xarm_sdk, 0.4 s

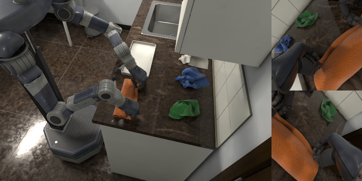R 540 -161 925, -7 -1 -100, 97 24 -7, 0, tips 16 43 121, 23 58 124, 6 57 123, -10 42 56, -22 42 51. L 538 22 925, -7 1 -100, -97 21 7, 2, tips 16 -44 121, 21 -62 125, 4 -60 124, -12 -59 122, -28 -61 109. Base. Camera 658 -655 1761, -11 61 -79, 97 23 3
right.set_servo_cartesian([539.6, -161.5, 924.9, -176.0, -0.2, 103.9])
right.set_gripper_position(0)
right.move_thumb(16.0, 42.8, 121.3)
right.move_index(22.6, 58.4, 124.4)
right.move_middle(5.7, 56.7, 123.1)
right.move_ring(-9.7, 42.0, 56.3)
right.move_little(-22.0, 42.0, 50.9)
left.set_servo_cartesian([537.5, 21.6, 925.3, 176.2, -0.1, -102.4])
left.set_gripper_position(16)
left.move_thumb(16.2, -44.2, 120.8)
left.move_index(20.8, -61.6, 124.8)
left.move_middle(4.1, -60.5, 124.3)
left.move_ring(-12.2, -59.3, 121.7)
left.move_little(-27.6, -61.3, 109.1)
base.move(0.0, 0.0, 0.0)

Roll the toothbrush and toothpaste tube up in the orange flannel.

right.set_servo_cartesian([537.1, -161.9, 924.2, -176.0, -0.2, 103.9])
right.move_thumb(17.0, 49.8, 118.3)
right.move_index(22.6, 52.3, 122.4)
right.move_middle(6.1, 51.5, 121.3)
right.move_ring(-10.7, 43.0, 55.3)
right.move_little(-21.7, 42.0, 50.7)
left.set_servo_cartesian([535.6, 22.9, 925.0, 176.2, -0.1, -102.4])
left.set_gripper_position(0)
left.move_thumb(16.2, -50.3, 118.8)
left.move_index(20.9, -54.6, 122.5)
left.move_middle(4.1, -57.7, 123.2)
left.move_ring(-12.2, -56.9, 121.7)
left.move_little(-27.6, -59.3, 109.1)
base.move(-0.2, 0.0, 0.0)
